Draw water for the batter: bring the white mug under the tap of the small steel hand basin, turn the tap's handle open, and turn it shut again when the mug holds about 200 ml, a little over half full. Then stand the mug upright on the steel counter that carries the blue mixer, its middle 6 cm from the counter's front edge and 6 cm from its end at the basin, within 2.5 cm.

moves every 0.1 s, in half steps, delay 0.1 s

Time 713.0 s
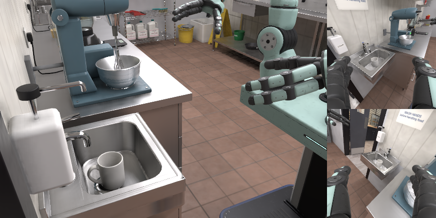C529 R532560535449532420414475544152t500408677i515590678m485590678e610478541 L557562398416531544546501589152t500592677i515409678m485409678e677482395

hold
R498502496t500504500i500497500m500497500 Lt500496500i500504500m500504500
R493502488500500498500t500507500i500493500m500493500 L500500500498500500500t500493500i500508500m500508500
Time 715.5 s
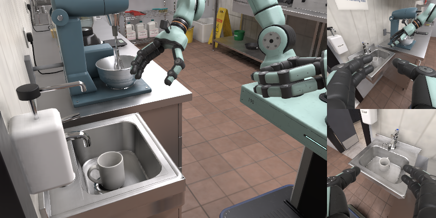C529 R489585458452563440423503564110t500433676i515566678m485566678e566496564 L557562398416531544546501589044t500536676i515470677m485470677e677482395

R478518455504518498500e425540490 Lt500499500i500499500m500499500
R475524449506522498500e416542472 Lt500494498i500505499m500505499
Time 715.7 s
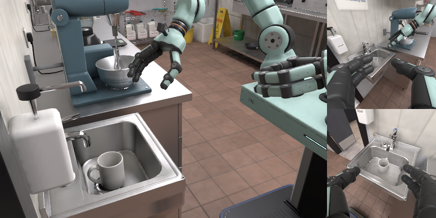C529 R486587452448565445429503570110t500433676i515566678m485566678e558500563 L557562398416531544546501589044t500535676i515468678m485468678e677482395

R475526445506524496500e419540452 Lt500499500i500499500m500499500
R477528445506528496500e427536436 Li500498501m500498501
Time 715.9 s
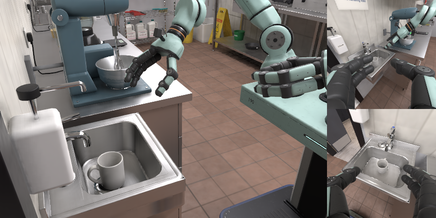C529 R484590448446567449434503575110t500433676i515566678m485566678e549504559 L557562398416531544546501589039t500532675i515471677m485471677e677482395

R479530447506530498500e432532423
R479532447506532500500e437528411
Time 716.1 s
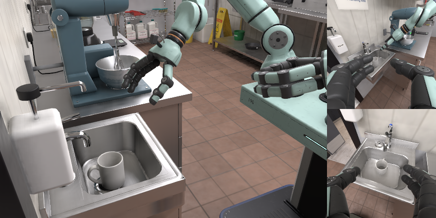C529 R481594441440569459445502583110t500433676i515566678m485566678e541508551 L557562398415531544546501589044t500534676i515468678m485468678e677482395

R477532449506534498500e447528401
R481532451506536498500e457528396
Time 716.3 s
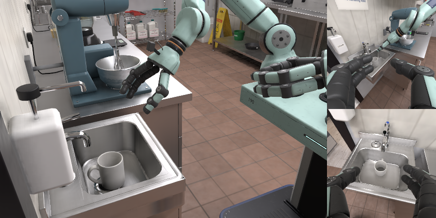C529 R478597436436570468456501590110t500433676i515566678m485566678e535511541 L557562398416531544546501589044t500534676i515468678m485468678e677482395

R484532455506538500500
R486532459504536500500
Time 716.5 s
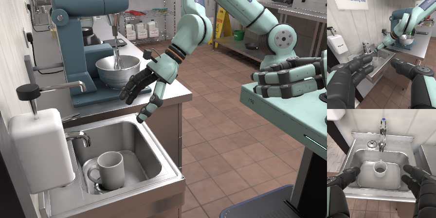C529 R476601432433571478468499595110t500433676i515566678m485566678e531514530 L557562398416531544546501589044t500534676i515468678m485468678e677482395

R486530463502536500500e489516396
R486528467502536500500e495518400
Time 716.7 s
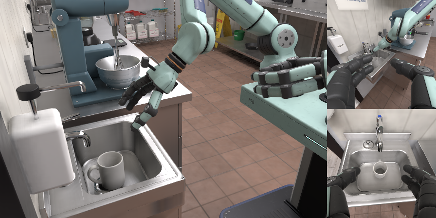C529 R475603429431571485478499598110t500433676i515566678m485566678e529516519 L557562398416531544546501589044t500534676i515468678m485468678e677482395

R490528468502536502500e497524404
R490528470500536502500e497528410
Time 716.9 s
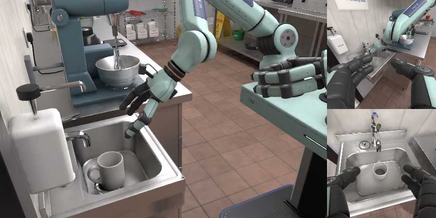C529 R474606426430571495491498600110t500433676i515566678m485566678e529518509 L557562398416531544546501589044t500534676i515468678m485468678e677482395

R491528472500536500500
R489530479500532500500
